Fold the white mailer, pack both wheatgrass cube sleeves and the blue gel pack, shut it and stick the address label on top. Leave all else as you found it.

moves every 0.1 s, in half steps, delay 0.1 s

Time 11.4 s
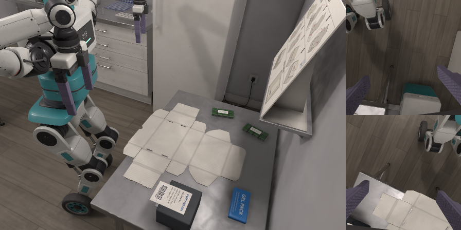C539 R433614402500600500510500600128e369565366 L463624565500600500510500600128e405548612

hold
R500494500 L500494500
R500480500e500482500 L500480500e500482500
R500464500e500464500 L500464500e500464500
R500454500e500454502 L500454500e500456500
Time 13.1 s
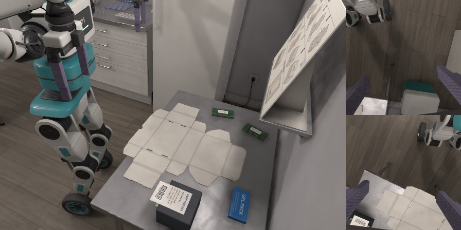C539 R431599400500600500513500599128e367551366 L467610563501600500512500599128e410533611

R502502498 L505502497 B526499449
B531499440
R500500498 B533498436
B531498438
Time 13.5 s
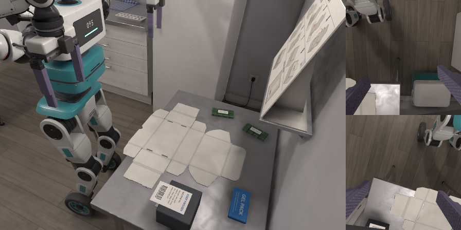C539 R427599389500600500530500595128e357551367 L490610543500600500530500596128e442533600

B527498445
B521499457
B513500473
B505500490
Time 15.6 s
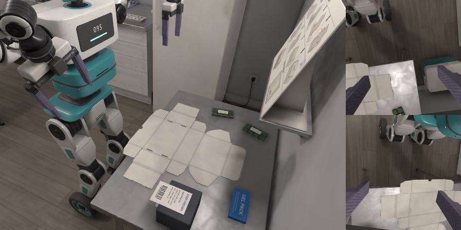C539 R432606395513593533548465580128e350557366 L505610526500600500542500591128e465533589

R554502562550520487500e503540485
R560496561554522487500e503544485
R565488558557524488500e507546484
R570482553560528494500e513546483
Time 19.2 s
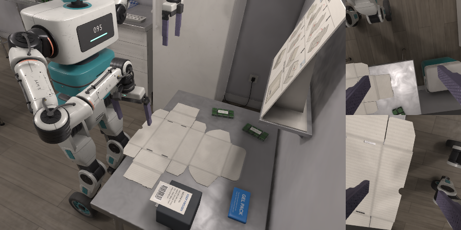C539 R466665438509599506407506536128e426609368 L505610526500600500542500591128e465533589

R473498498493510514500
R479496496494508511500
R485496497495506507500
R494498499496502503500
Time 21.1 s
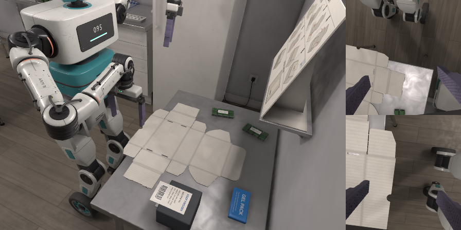C539 R461665437500600500409500542128e429608370 L500611515486596474502526596128e466540594

L485492458475458528500
L487486456476454534500
L486482452476452540500e506536521
L489478449475450544500e509544523
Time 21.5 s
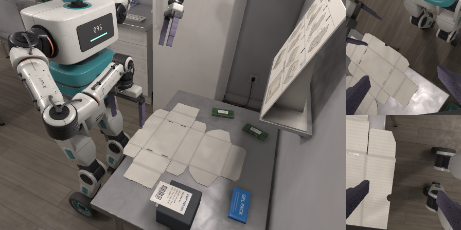C539 R461665437500600500409500542128e429608370 L496608505476584451461538584128e468547599

L492470451475448548500e507546523
L496464452477448556500e506546521
L500460451476448562500e508550519
L509454453476450570500e510556518
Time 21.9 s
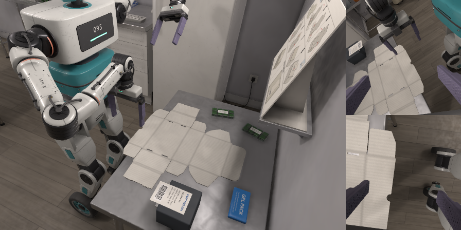C539 R461665438500600500409500542128e429608370 L495601494470561427419524553128e470557603

L514450458475452577500e508558517
L521448463476454583500e507560515
L528444466478458588500e509562512
L535446472477462595500e508564509
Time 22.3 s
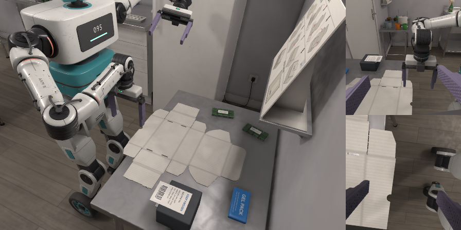C539 R461665438501600500409500542128e429608370 L500589486471527408406472521128e472570606

L543448479476468601500e508568507
L550452483477474607500e511570502
L556460486476480611500e514566497
L563468489475486616500e511566494
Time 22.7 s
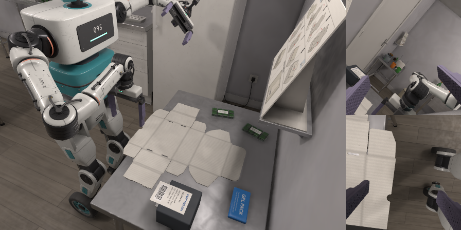C539 R461665438500600500409500542128e429608370 L510579482484491402453413516128e474585607

L566478492474494620500
L568488494472500620500
L568502492471506623500
L565516488469514623500
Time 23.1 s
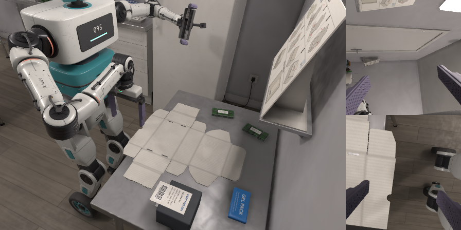C539 R461665438500600500409500542128e429608370 L525576480506466406541415534128e476600604

L562528485467520623500e509570474
L555540478467524625500e506570470
L545552470465528626500
L535560460463532624500
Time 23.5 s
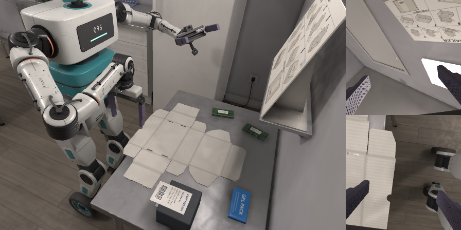C539 R461665438500600500409500542128e429608370 L536583476525459413592483534128e477612599

L526568448464536622500e509560455
L513574434464538622500e508560451
L498582421469540625500e509556447
L479592402475544626500
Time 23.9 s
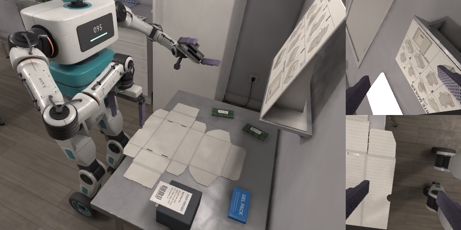C539 R461665438500600500409500542128e429608370 L540601461538468413559581496128e480629586

L456604378485544624500
L435608366506542607500e524542417
L425604379526540576500e533520424
L433594406540534543500e539502433
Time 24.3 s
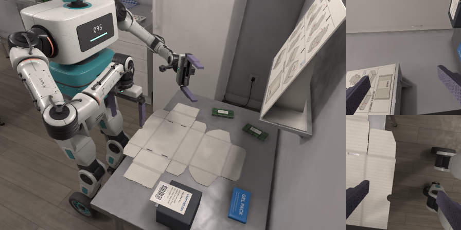C539 R461665437500600500409501542128e429608370 L527624433524498403480598493128e485637569

L442588430546530517500e541492440
L455582452549528500500e542482446
L466578472551528489500e540476449
L473572489550528485500e539472451
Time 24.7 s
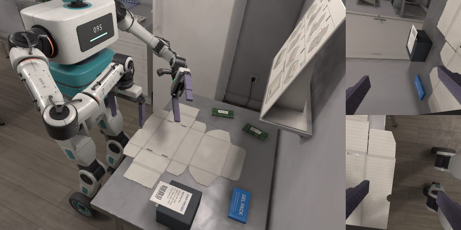C539 R461665437500600500409500542128e429608370 L516642422502534406479592533128e494634556

L482564504550526483500e535470454
L489558515547526482500e534468456
L495550524547526482500e530464459
L498542531545524482500e528464459
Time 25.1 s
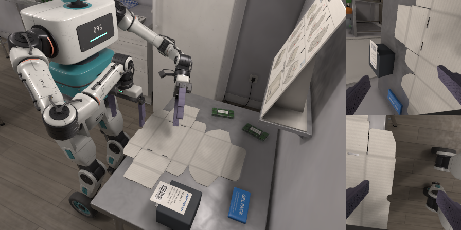C539 R461665438500600500409500542128e429608370 L513655424492565425500575566128e501627546

L504532538543522483500e525464462
L507524542542520485500e521466465
L509516545538518488500
L512510547536518488500
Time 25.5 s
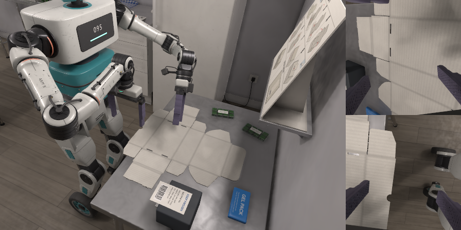C539 R461665437500600500409500542128e429608370 L514661433491586450520551584128e506619539

L514502546534516489500
L514498546532514489500
L513494544530512490500e509474474
L513488540529510492500
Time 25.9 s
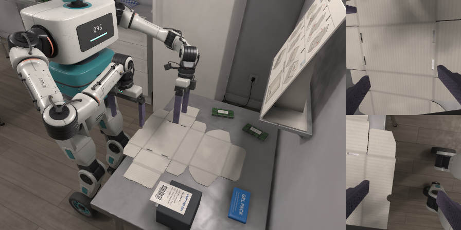C539 R461665438500600500409500542128e429608370 L517661443494596474533526591128e509612533

L514486538525510493500
L513486534521508494500
L510488530520506496500
L508488527518506496500
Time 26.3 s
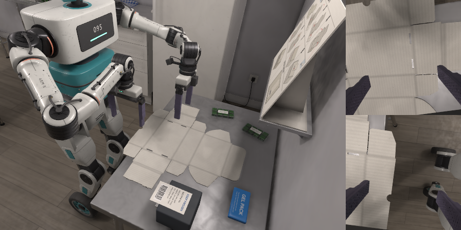C539 R461665438500600500409500542128e429608370 L520658451498600491540509591128e510607529

L506488521514504497500
L507490515510502498500
L504494511508502498500
L501496506
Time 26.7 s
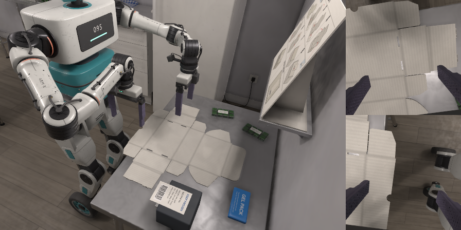C539 R461665438500600500409500542128e429608370 L522655455500600500542501591128e511604528

hold
hold
L488512474500500500462
L477524448
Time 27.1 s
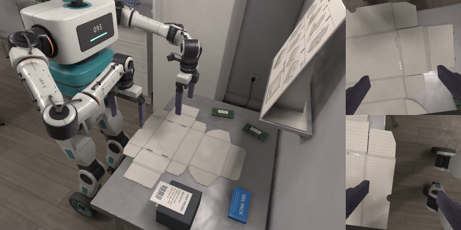C539 R461665438500600500409500542128e429608370 L521656453500600500542500591128e510604526

L470528437
L472526436
L473526438
L474526444
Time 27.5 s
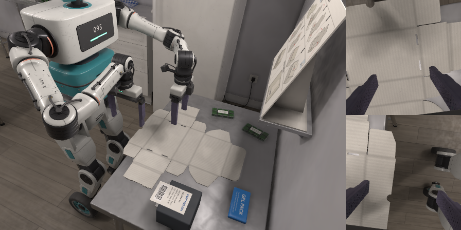C539 R461665438500600500409500542128e429608370 L515661441500600501542500591090e507606516

L482516465
hold
L502500500
hold
